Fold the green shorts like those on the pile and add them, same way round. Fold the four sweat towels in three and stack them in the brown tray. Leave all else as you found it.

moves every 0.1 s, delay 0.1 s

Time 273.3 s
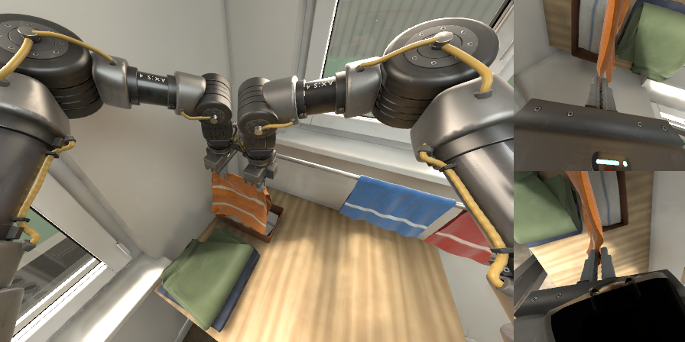C539 R503601350505598517546483587008e553514315 L470601367493597523454517413003e425513322 E503539

hold
hold
hold
hold
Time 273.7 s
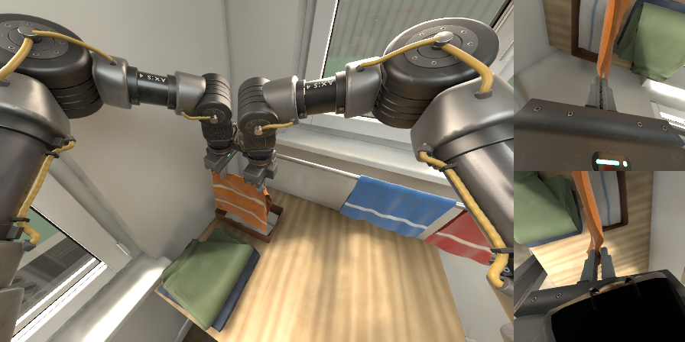C539 R503601350505598517546483587008e553514315 L470601367493597523454517413003e425513322 E503539

hold
hold
hold
hold
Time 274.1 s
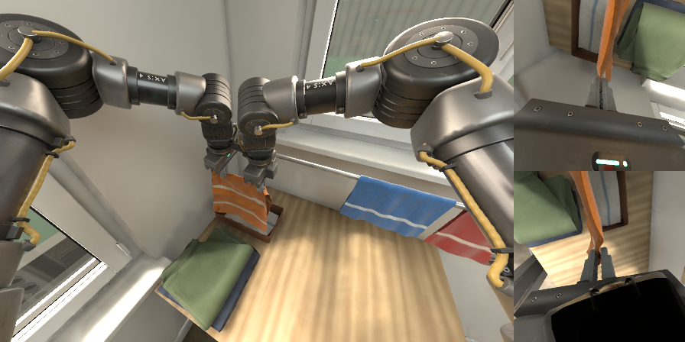C539 R503601350505598517546483587008e553514315 L470601367493597523454517413003e425513322 E503539

hold
hold
hold
hold
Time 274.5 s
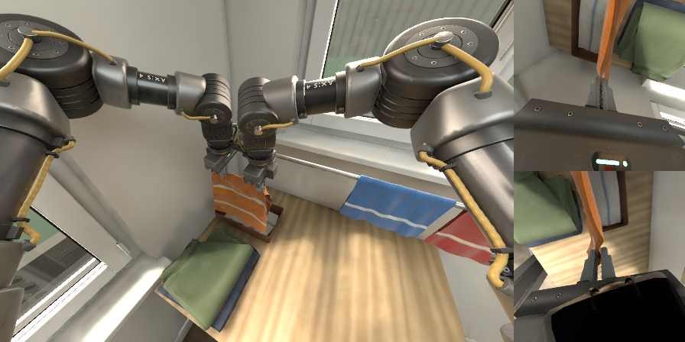C539 R503601350505598517546483587008e553514315 L470601367493597523454517413003e425513322 E503539

hold
hold
hold
hold
